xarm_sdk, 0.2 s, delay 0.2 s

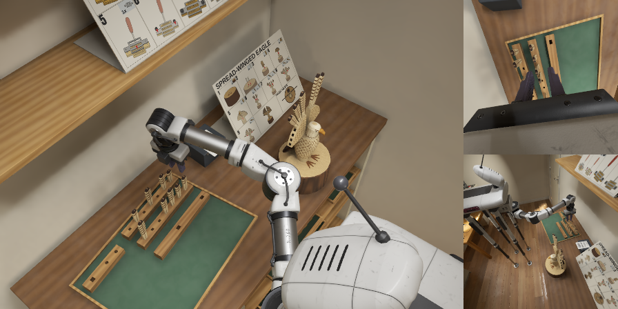R 800 -238 1082, 0 -14 -99, -100 -9 1, 28. Base. Camera 123 341 2209, 39 -49 -78, -79 -61 -1
arm.set_servo_cartesian([800.5, -237.8, 1082.4, 179.2, -7.8, -84.5])
arm.set_gripper_position(217)
base.move(0.0, 0.0, 0.0)

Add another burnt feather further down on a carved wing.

arm.set_servo_cartesian([870.1, -173.6, 1027.6, 180.1, -0.8, -83.7])
base.move(0.0, 0.1, 0.0)
